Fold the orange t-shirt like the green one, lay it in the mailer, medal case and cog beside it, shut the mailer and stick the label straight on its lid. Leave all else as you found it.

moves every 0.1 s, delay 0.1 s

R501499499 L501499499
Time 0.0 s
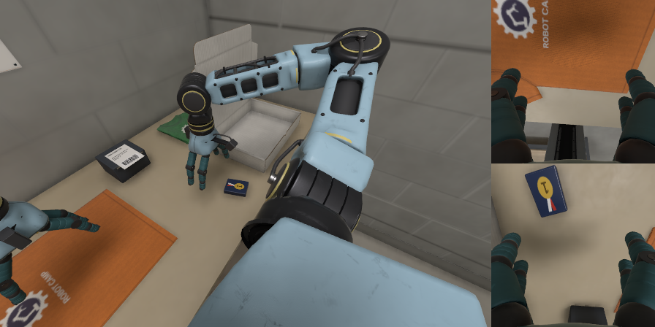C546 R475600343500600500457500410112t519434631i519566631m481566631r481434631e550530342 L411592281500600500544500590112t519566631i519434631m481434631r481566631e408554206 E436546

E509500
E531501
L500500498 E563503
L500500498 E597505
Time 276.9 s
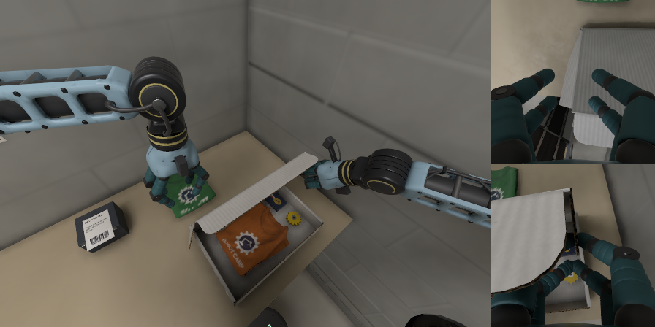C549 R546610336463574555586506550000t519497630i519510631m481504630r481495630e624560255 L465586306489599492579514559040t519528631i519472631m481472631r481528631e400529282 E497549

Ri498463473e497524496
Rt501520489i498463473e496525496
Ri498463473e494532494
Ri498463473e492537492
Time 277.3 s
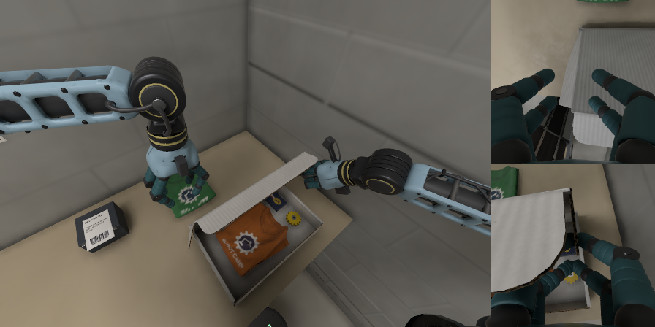C549 R546610336462574555586506550000t519497630i519510631m481504630r481495630e623566254 L465586306489599492579514559040t519528631i519472631m481472631r481528631e400529282 E497549

R499502500500500500500t500520488i498463473e487546490
R500502500i498463473e482554488
Ri498463473e474562487
Ri498464473e465567486
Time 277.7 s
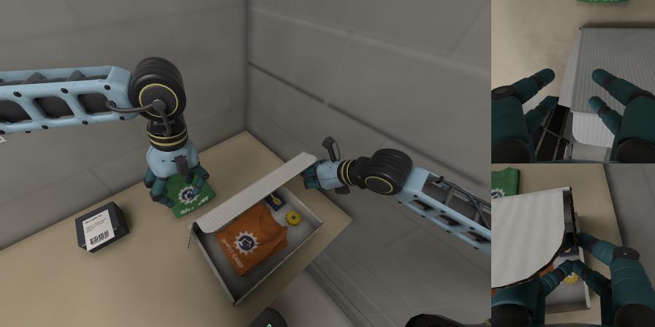C549 R545610336462574556586507551000t519497630i519510631m481504630r481495630e619580251 L465586306489599492579514559040t519528631i519472631m481472631r481528631e400529282 E497549

Ri498464473e464559489
Ri498464473
R501503499i498464473
Ri498464473
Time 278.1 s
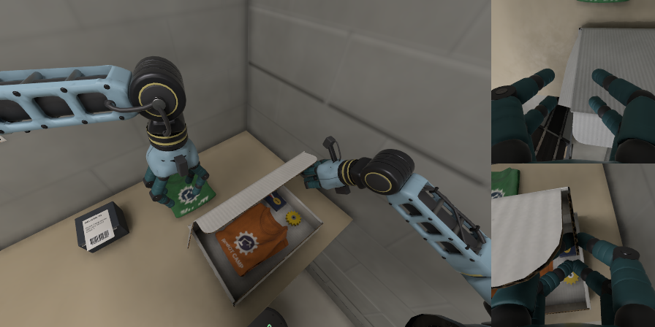C549 R546610336462574556586507550000t519497630i519510631m481504630r481495630e611594248 L465586306489599492579514559040t519528631i519472631m481472631r481528631e400529282 E497549

Ri498464473
Ri498464473
Ri498464473
Ri498464473 L500501499501499499500t500505500i500495500m500495500r500505500
Ri498464473 L501506496501496496500t500507500i500493500m500492500r500508500
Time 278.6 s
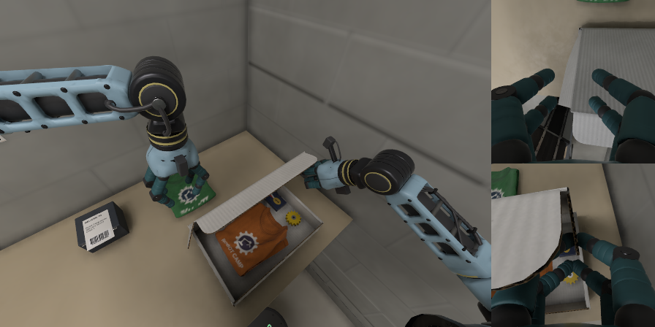C549 R546610336462574556586506550000t519497630i519510631m481504630r481495630e610595248 L465586306489599492579514559040t519528631i519472631m481472631r481528631e400529282 E497549

Ri498464473 L503513493502493491500t500504500i500495500m500495500r500505500
Ri498464473 L505518491502490487500t500511500i500488500m500488500r500512500
Ri498464473 L505521491503488484500t500504500i500495500m500495500r500505500
Ri498464473 L505521491502487484500t500515500i500485500m500485500r500515500
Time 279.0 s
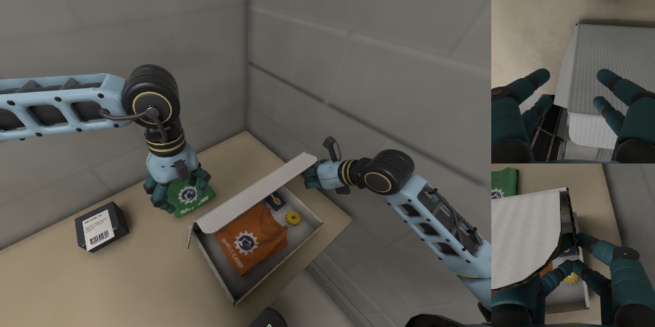C549 R546610336462574556586506550000t519497630i519510631m481504630r481495630e610595248 L466589304498600493576506565058t519537631i519463631m481463631r481537631e395532279 E497549

Ri498464473 L505520492502487483500t500504500i500496500m500496500r500504500e478515482
Ri498464473 L505519493502487483500t500514500i500485500m500486500r500515500
Ri498464473 L504518493503488484500t500513500i500486500m500486500r500514500
Ri498464473 L504517494502491488500
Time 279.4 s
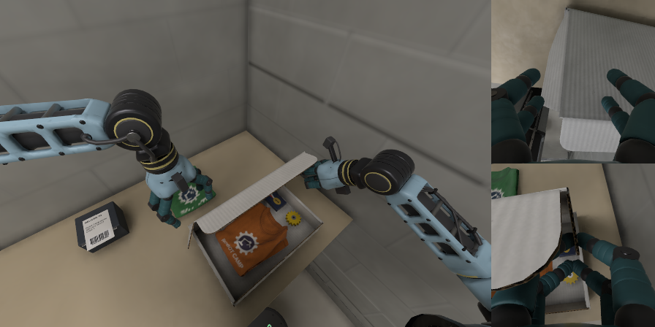C549 R546610336462574556586506550000t519497630i519510631m481504630r481495630e610595248 L468596302516599496566492575080t519549631i519452632m481452632r481548632e388537273 E497549

Ri498464473 L505516495
Ri498464473 L506515496
Ri498464473 L506514498t499500500i500500499m500500499r500500499
Ri498464473 L507511498t500496501i500506501m500506501r500494501
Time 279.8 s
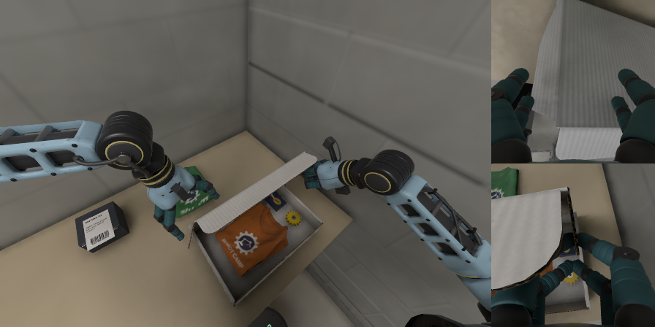C549 R546610336462574556586506550000t519497630i519510631m481504630r481495630e610595248 L470601301524597499560486579099t519558631i519443631m481442631r481557631e387540273 E497549

Ri498464473 L507507498501499499500t500497500i500502500m500503500r500498500
Ri498464473 L506504497501497499500t500495500i500507501m500507501r500493501
Ri498464473 L504502497502496498500t500495500i500509501m500509501r500491501
Ri498464473 L503502497503494498500t500496501i500507501m500508501r500493501
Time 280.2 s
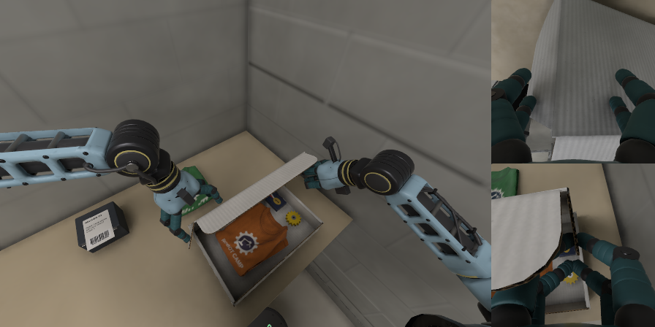C549 R546611336462574556586506550000t519497630i519510631m481504630r481495630e610595248 L472603301525597500559485579090t519553631i519447632m481446632r481553632e388541274 E497549

Ri498464473 L503502497503493498500t500501499i500498499m500499499r500502499
Ri498464473 L504502498503493498500t500502499r500505498
Ri497464473 L505501499503493499500r500506498
Ri497464473 L506501500503494499500t500501500r500503499
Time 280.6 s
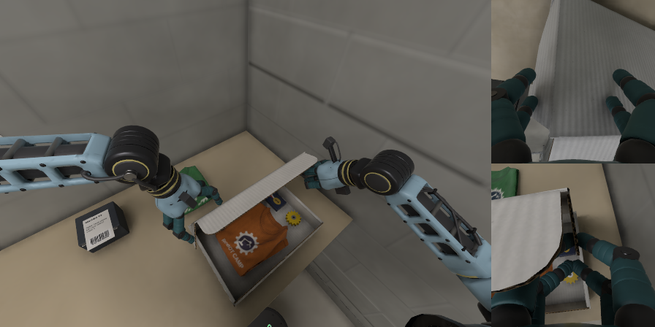C549 R546611336462574556586506550000t519497630i519510631m481504630r481495630e610595248 L473604300527596504553482583088t519553631i519449632m481446631r481552631e387541273 E497549

Ri497464473 L506501500502495499500t500501500i500498500m500500501
Ri497464473 L507501501502496499500m500501501
Ri497464473 L506501502t500501500i500498500
Ri497464473 L506501502m500504501
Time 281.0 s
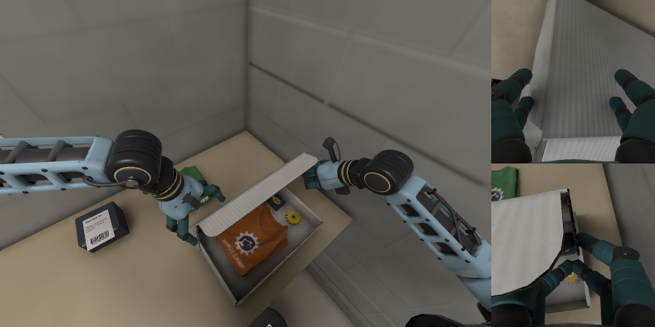C549 R546611336462574555586506550000t519497630i519510631m481504630r481495630e610595248 L475604301527596508549480585091t519554631i519446631m481442630r481554631e388541274 E497549

Ri497464473 L505501502m500505501
Ri497464473 L504500502m500506501
Ri497464473 Lm500507502
Ri497464473 Lm500508502
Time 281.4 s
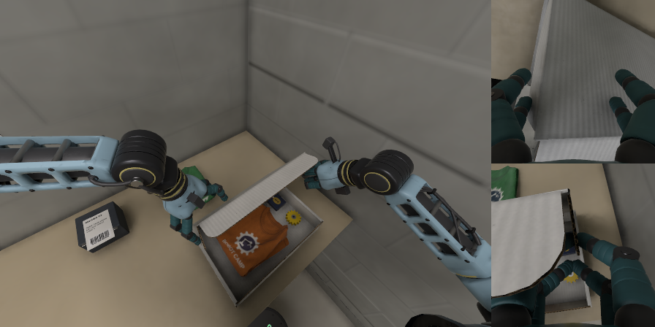C549 R546611336462574555586506550000t519497630i519510631m481504630r481495630e610595248 L477604301527596508548479585093t519554631i519446631m481441630r481554631e389541275 E497549

Ri497464473 L501500500m500509502
Rt501520488i497464473 Lm500510502
Ri497464473 Lm500511502
Ri497464473 Lm500511502
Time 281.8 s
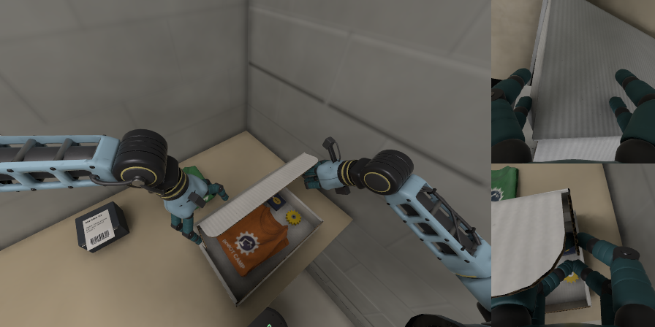C549 R546611336462574555586506550000t519497630i519510631m481504630r481495630e610595248 L477604302527596508548479585093t519554631i519446631m481442630r481554631e389541276 E497549

Ri497464473 Lm500512502
Ri497464473
Ri497464473 Lm500512502
Ri497464473
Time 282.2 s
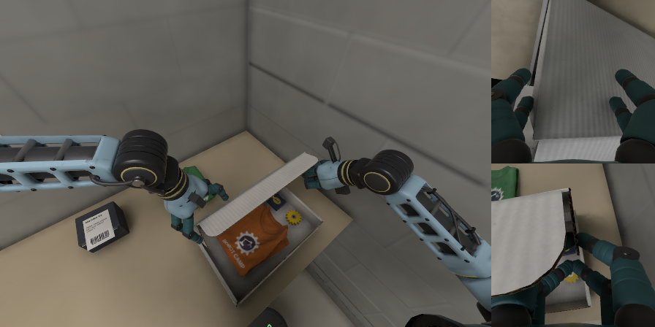C549 R546611336462574555586506550000t519497630i519510631m481504630r481495630e610595248 L477604301527596508548479585093t519554631i519446631m481444631r481554631e390541276 E497549

R500500499i497464473 Lm500511502
Ri497464473 Lm500511502
Ri497464473
Ri497464473
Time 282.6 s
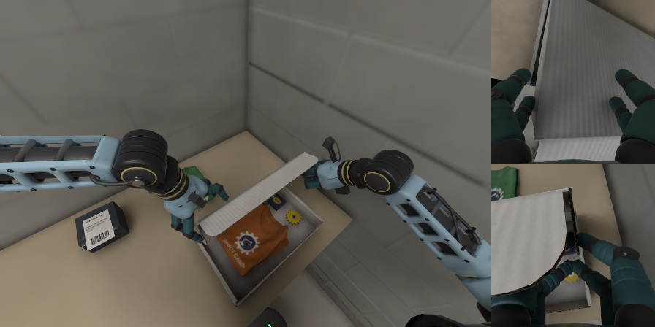C549 R546611336462574555586506550000t519497630i519510631m481504630r481495630e610595248 L477604301527596508548479585093t519554631i519446631m481446631r481554631e390541276 E497549

Ri497464473
Ri497464473 L501500500t500501500i500499500m500508502r500502501
R502502496501500500500i497464473 L503502499501500499500
R504505494502500501500i497464473 L507505497501501498500t500503500i500497500m500506502r500503500
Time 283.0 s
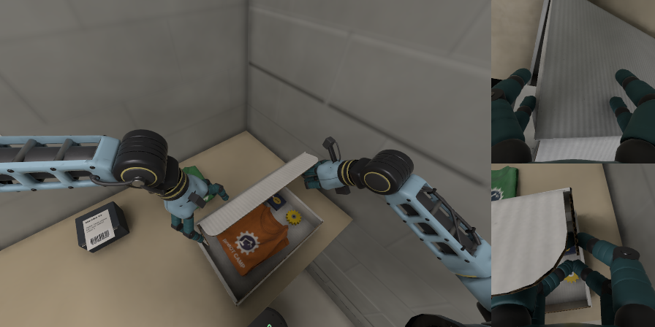C549 R546611336462574556586506550000t519497630i519510631m481504630r481495630e610595247 L477604301527596508548479585094t519555631i519445631m481446632r481555631e390541276 E497549

R506509490504500503500i497464473 L510508494501502497500t500502500i500498500m500506502
R508513488505500504500i497464473 L512511491502503497500t500503500i500497500m500505502r500503500
R509516487506499505500i497464473 L513513489502504496500m500505502r500502500
R510518486506499505500i497464473 L514515487502505496500t500503500i500497500m500504502r500503500
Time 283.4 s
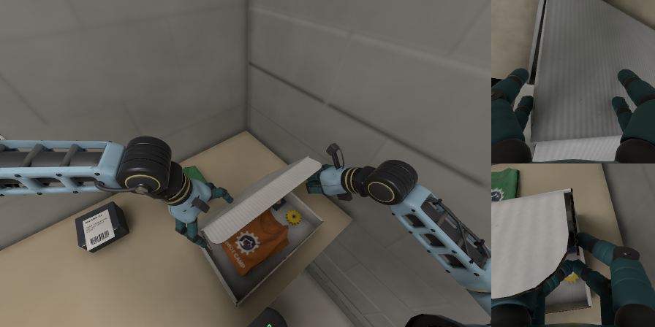C549 R548614333460570559586507551000t519497630i519510631m481504630r481495630e612595239 L480607299530595508550477583100t519558631i519442631m481442632r481558631e390542277 E497549

R510520486506499505500i497464473 L514516487502506496500m500504502
R510520486506500505500i497464473 L514517487502506495500t500502500i500498500m500503502r500502500e506507506
R510521486507500505500i497464473 L513518487502505495500
R509522487507500506500i497464473 L513518488501505495500t500502500i500498500m500504502r500502500
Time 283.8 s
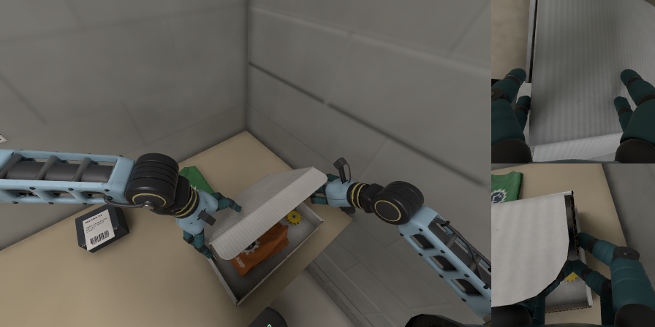C549 R551620329455564563585509552000t519497630i519510631m481504630r481495630e611594228 L484612295535593507555473580105t519561631i519440631m481438632r481561631e392544279 E497549

R509523488507500506500i497464473 L512519488501505496500
R508523488507500506500i497464473 L512519489501505496500m500505501
R508523489507500505500i497464473 L511519489502504497500
R507522490506500505500i497464473 L509519489503504498500
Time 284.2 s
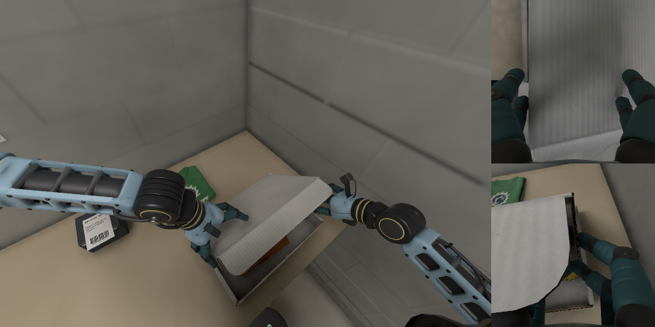C549 R553627326451555567584510553000t519497630i519510631m481504630r481495630e610593219 L488618292539592506558471576108t519562631i519438631m481437631r481562631e393548281 E497549

R506521491506500504500i497464473 L508517490504503499500m500507502
R505520492505500504500i497464473 L507516491504502500500
R504518493505500504500i497464473 L506514492504502500500
R504516495504500503500i498464473 L505512493m500508502
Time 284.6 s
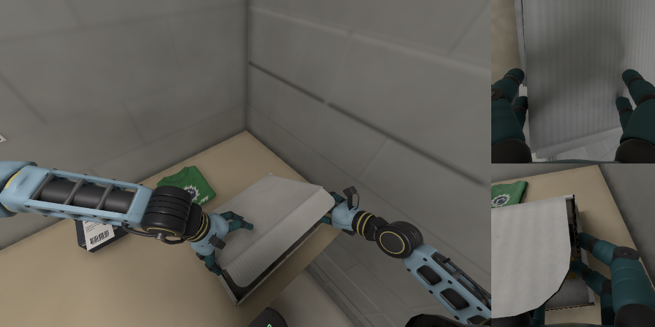C549 R555633324448548571584511554000t519497630i519510631m481504630r481495630e611590215 L490623289539592508560468573108t519562631i519438631m481437631r481562631e396551283 E497549

R503512496503500502500i498464473 L504510495503501500500
R503509497502500501500i498464473 L503508496
R502506497i498464473 Lm500508502
Ri498464473 Lm500508502
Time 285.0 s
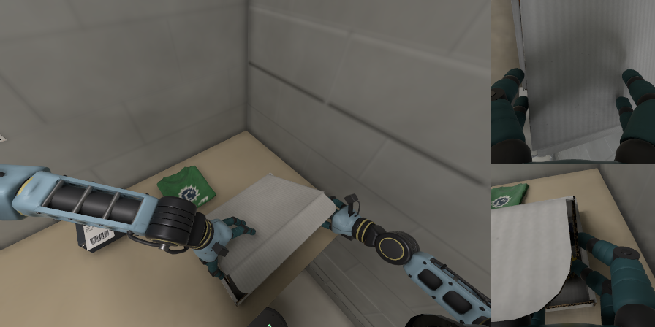C549 R556636323447545572583511554000t519497630i519510631m481504630r481495630e613588216 L491626288539592509561467572108t519562631i519438631m481437631r481562631e397553284 E497549

Ri498464473 Lm500508502
Ri498464473
Ri498464473
Ri498464474
Ri498464474 L500500500
R500503498500499501500i498464473 L501502499501500500500m500508503
R501506497501499502500i498464473 L502505498502501500500
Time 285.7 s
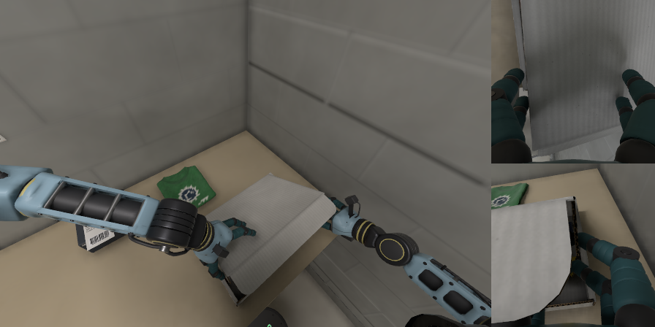C549 R556636323447545572583511554000t520497630i519510631m481504630r481495630e613587217 L492626288539592509561466572108t519562631i519438631m481438631r481562631e397553284 E497549

R502511496502499502500i498464473 L503508497
R503513496503500502500i498464474e495505497 L503510496503501500500
R503515497503500502500i498464473e483517488 L503512496504501501500m500509502
R503515497503500503500i498464473e474525483 L503512495504501501500
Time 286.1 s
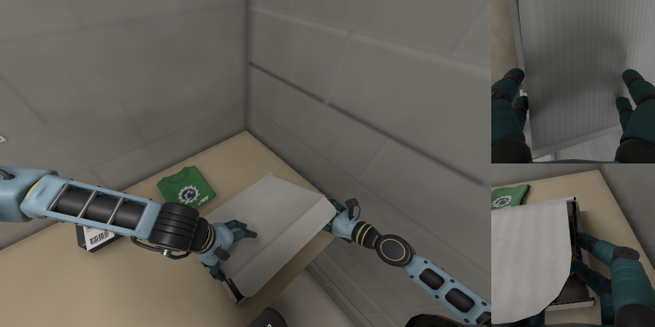C549 R556639323445541573583512555000t520497630i519510631m481504630r481495630e612588216 L492629287539592511562465570108t519562631i519438631m481437631r481562631e398555285 E497549

R502513497503500503500i498464473e473524484 L503511496503501501500
R501511497i498464473 L503509497503501501500
R500507498502500501500i498464473 L502506499
R500504498i498464473
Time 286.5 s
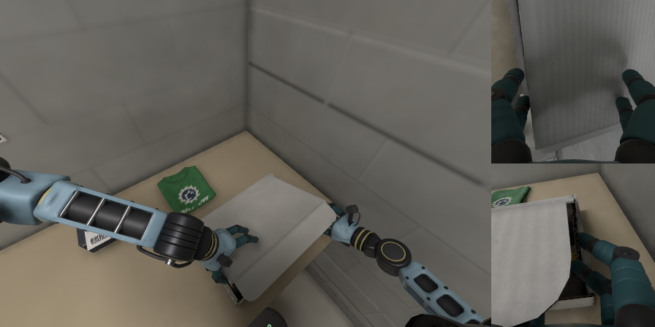C549 R557643322444537574582512556000t520497630i519510631m481504630r481495630e604596212 L493632286538592513564464568108t519562631i519438631m481439631r481562631e401558287 E497549

R500502498500500500500i498464473
Ri498464473
Ri498464473 Lm500507502
Ri498464473
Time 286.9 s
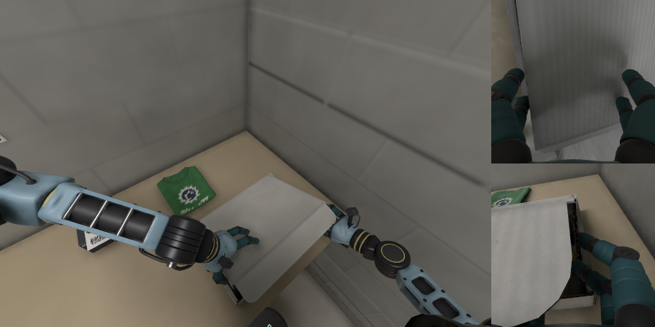C549 R557644322444536575582512556000t520497630i519510631m481504630r481495630e603597211 L493633286538592513564464568108t519562631i519438631m481438631r481562631e401558287 E497549

Rt499516491i499471482m500475483r500524484
Rt500506497i499489495m500491495r500509495
Rt500499500i500501500m500501500r500499500
Rt500497500i500503500m500503500r500497500
Rt500495500i500504500m500505500r500495500
Rt500483500i500512499m500512500r500489500
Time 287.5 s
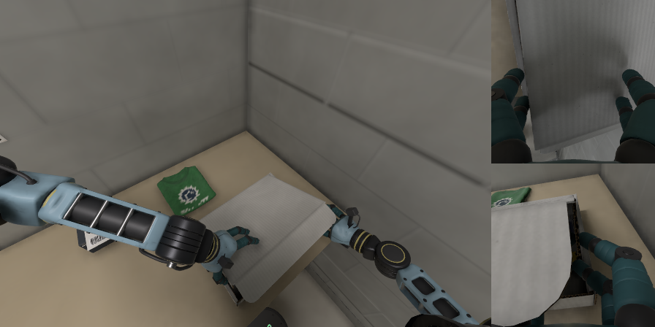C549 R557644322444536575582512556003t519495630i519514632m481507631r481492630e603597211 L493633286538592513564464568108t519562631i519438631m481438631r481562631e401558287 E497549

Rt499481501i500512499m500512501r500489501
Rt499482500i500511499 Lm500506502
Rt499489499i500505499m500505500
Rt499494499i500497500 Lm500503501
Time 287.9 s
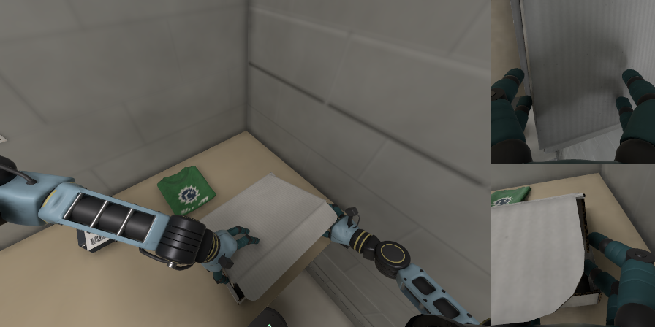C549 R557644322444536574582512556034t519475631i519526631m481518631r481482631e604596211 L493633286538592513564464568108t519562631i519438631m481441632r481562631e401558287 E497549

Rt500498500i500493500 Lm500502500
Rt500501501r500499500
Rt500503501 Lm500501500
Rt500505499i500489497m500488496r500512496 Lm500500501
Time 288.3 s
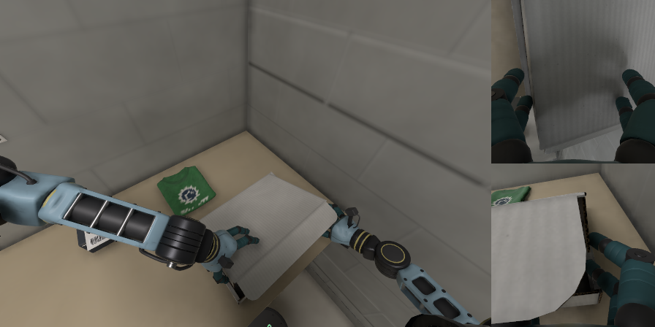C549 R557644322444536575582512556034t518473631i519523631m481520631r481481631e604596211 L493633286538592514564464568108t519562631i519438631m481441632r481562631e401558287 E497549

Rt500514496i500476490m500475489r500526489 Lm500499500
R499499499t500520492i500467483m500467482r500533482
R500498498t500514495i500475488m500479489r500521489
R504495493t500495504i500512505m500514505r500485505
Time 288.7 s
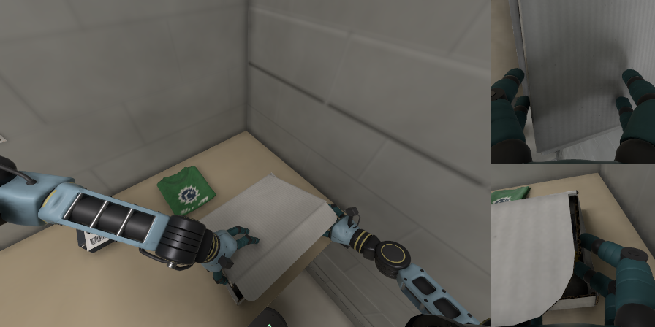C549 R557644322444537575582512556000t518489626i519505625m481505626r481495626e604596211 L493633286537592513564464568108t519562631i519438631m481437631r481562631e401558286 E497549

R509492487t500490506i500520508
R513489482t500489506i500522508
R516487479i500515503 Lm500504501
R517486478499500500500t501496502i500503501
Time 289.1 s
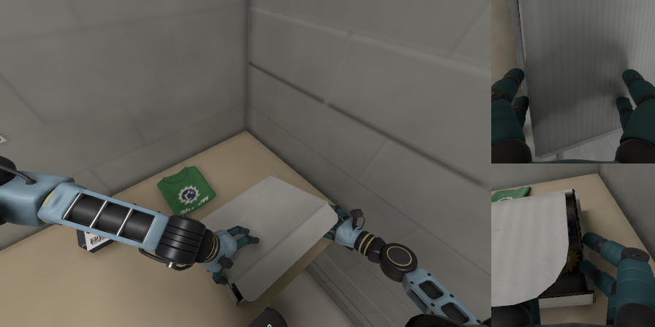C549 R560642318444537574582512556028t518479632i519523632m481518630r481482631e603593206 L493633286538592514564464568108t519562631i519438631m481437631r481563631e401558287 E497549

R517486477498499500500t501499500i500495498r500499500 Lm500504501r500498501
R518485476497499499500t501501500
R518485474495498499500t500504499i500496499
R518484473495498499500i500496499m500499500r500501500e500477479 Lr500497501
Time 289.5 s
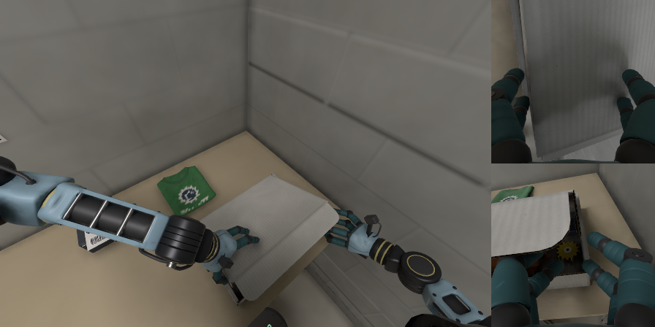C549 R566637311444539573582513556027t519478632i519521631m481519631r481480631e603587199 L493633286538592514564464568108t519562631i519438631m481438631r481564631e401558287 E497549

R516484474494498499500t499504499i500499500m500500501r500501500e496481479
R513485477494498499500i500497500m500499500e494485481 Lr500496501
R508486481493498499500t500502499i500499500e495487485
R501486485492497499500t500505498i500494498m500494498r500505498e501487492
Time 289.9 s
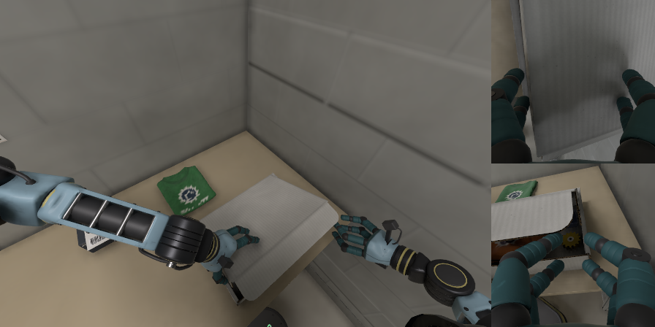C549 R570633304443544570581516557021t518482631i519519631m481519631r481481631e602581193 L493632286538592514564464568108t519562631i519438631m481438631r481563631e401558287 E497549

R495487489490497498500t500508497i500490496m500489496r500511496e505487497 Lr500496501
R489487491489496498500t500512495i500483493m500483493r500517493e506491500
R485486491489496497500t500501501i500499501m500499501r500501501e504494501
R482487490488496498500t500499501i500500501m500500501r500499501e504496502 L500501499500500501500m500503502
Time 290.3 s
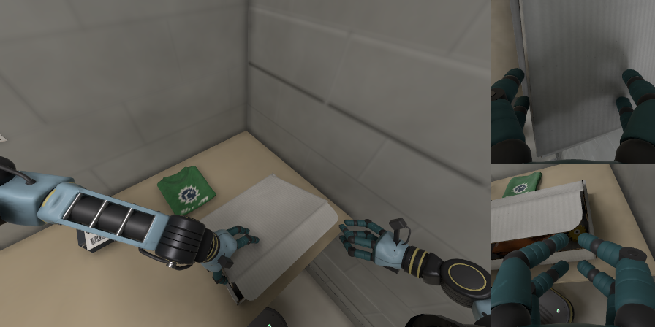C549 R569629300442552563579520557000t518491628i519508627m481507627r481492627e604578193 L493633286538592514564464568108t519562631i519438631m481438631r481563631e401558287 E497549

R480487489488496497500t500502500i500495499m500495499r500505499e502500503 L500503498499501501500
R480489490488496498500t500499501i500502501m500502501r500498501e502504505 L501504498500501502500m500504502r500496502
R480491491488496497500t500504499i500494498m500494498r500506498e502508507 L501505498
R482494493488496498500t500497501i500503502m500503502r500497502e504510511 L501506498r500495502
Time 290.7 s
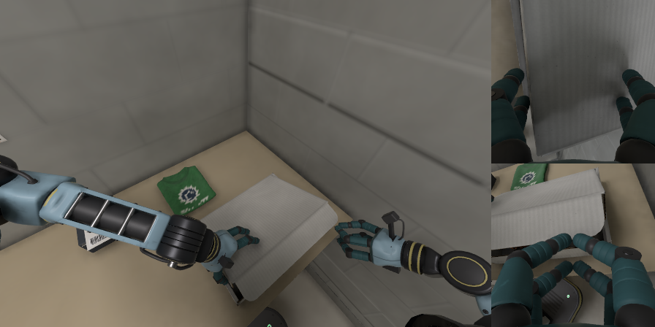C549 R563625297441561553578525558001t518490629i519508628m481508628r481492628e604578193 L494633286537592513565465567108t519562631i519438631m481438632r481563631e402558287 E497549

R483496495489496498500t500504499i500494498m500493498r500506498e506510514 L501506498501501501500
R485500497489496498500t500498501i500503502m500502502r500497502e508510517 L501506498m500503500
R485502498490496498500t500505498i500494497m500493497r500507497e509510519 L501505498501501501500
R486506499490496498500t500501502i500501503m500500503r500499503e509511520 L501505498
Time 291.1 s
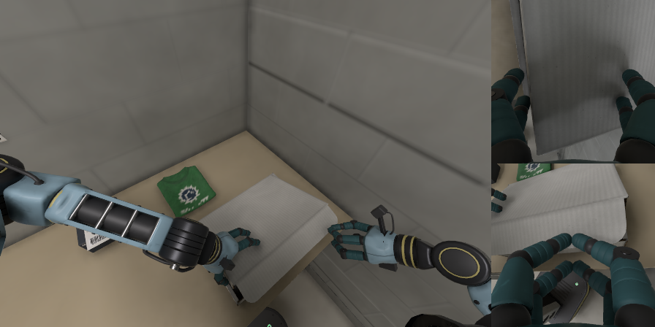C549 R558625296440568543576531558000t518491629i519507628m481507629r481492629e606582198 L494635286536592514566464566108t519562631i519438631m481438632r481563631e403559288 E497549

R487509500491497498500m500499502r500500502e509511522 L500504498501500501500
R487512501491497498500t500501502m500499502r500500502e511509524 L500503498r500494501
R488513502491497498500t500504501i500497501m500497501r500503501
Rt500502499i500498499m500497499r500502499 L500502499
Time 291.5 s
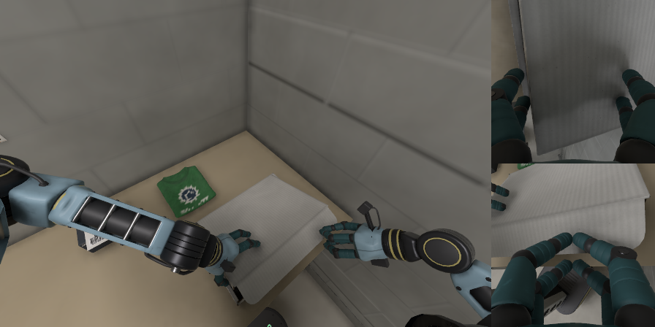C549 R554628296440573534574535557000t518492631i519508631m481506631r481492631e610584205 L494636285536592515566464566108t519562631i519438631m481438631r481563631e403560288 E497549

R495506500496499499500t500509496i500488494m500487494r500512494 L500501499
R498502499t500517491i500475486m500475485r500525486
Rt500524485i500466475m500465474r500535475
Ri500466475m500466474
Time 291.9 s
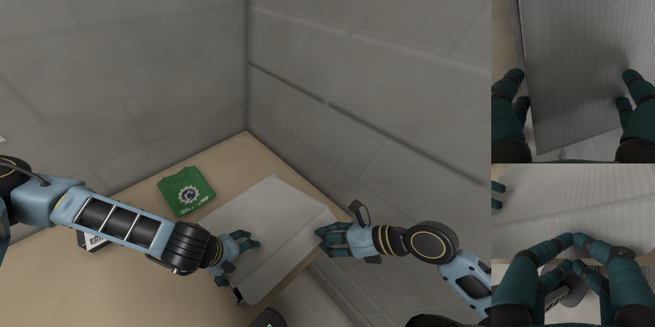C549 R552630296441575529574537556000t518495631i519505630m481504631r481494630e611585208 L494636285536592515566464566108t519562631i519438631m481438631r481562631e403560288 E497549

Rt500523485i500466475m500466474 Lm500502501
hold
hold
R499499499 Lr500495502
R498499500
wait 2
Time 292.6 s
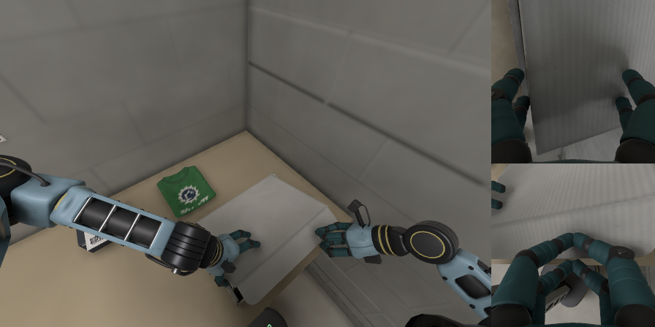C549 R552630296441575529574537556000t518496630i519505630m481504631r481495630e611585208 L494636285536592515566464566108t519562631i519438631m481438631r481562631e403560288 E497549

R499499499
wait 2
L496491499r500494502e497489500
L493482499t500499500m500503500
L492477502500501501500
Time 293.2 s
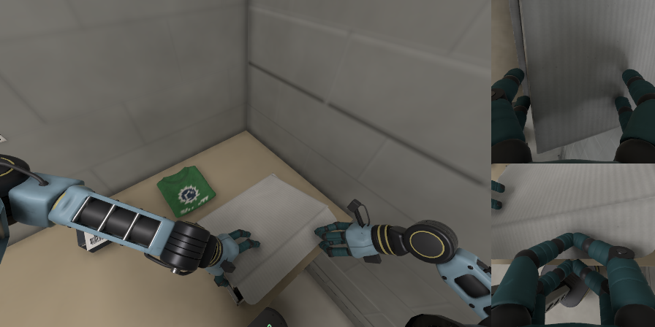C549 R552630296440575529574537556000t518496630i519505630m481504631r481495630e611585208 L493634285536592515566464566108t519562631i519438631m481439632r481559632e402558288 E497549

L492478506500501502500i500501500m500501500r500501500
L493482514499502504500m500499500r500503499
L495486522499502505500t500499500m500501500
L497489532499502506500t500495501i500506501m500507501r500497500
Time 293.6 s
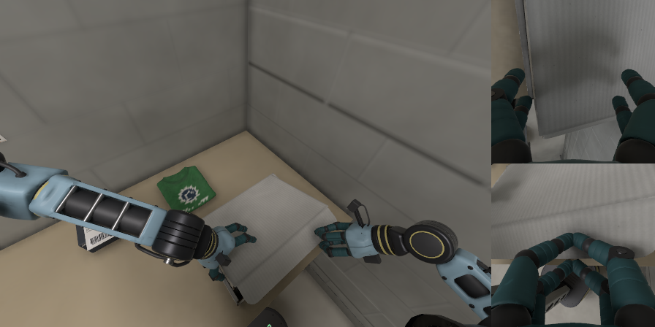C549 R552630296441575529574537556000t518496630i519505630m481504631r481495630e611585208 L491628289533593514568467565106t519561631i519439631m481440631r481559632e401552287 E497549

L499490539499502506500t500498500i500502500m500501500r500500499
L501491546499502507500t500497501i500505502m500505502r500497501
L502492550499502507500t500495501i500508502m500508502r500494501e516488510
L503494553499502507500t500500499i500500499m500499499r500501499e521490512
